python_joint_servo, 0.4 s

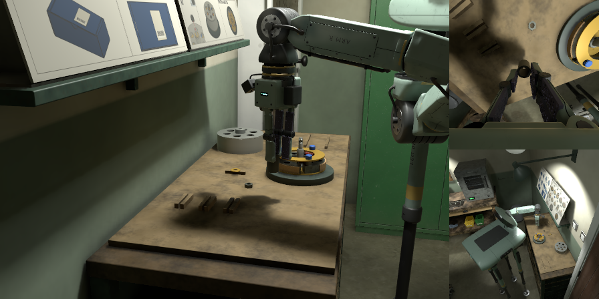R joints -71 111 68 114 62 100 11, 616 57 976, 1 1 -100, -87 -49 -1, 24. Torso joints 583. Camera 997 931 1244, -29 -92 -27, -95 30 -1
arm.servo_j([-1.247, 1.944, 1.187, 1.995, 1.080, 1.742, 0.190])
arm.gripper.move(0.024)
torso.move(0.583)

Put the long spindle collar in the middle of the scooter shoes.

arm.servo_j([-1.226, 2.018, 1.034, 2.141, 0.904, 1.730, -0.040])
arm.gripper.move(0.015)
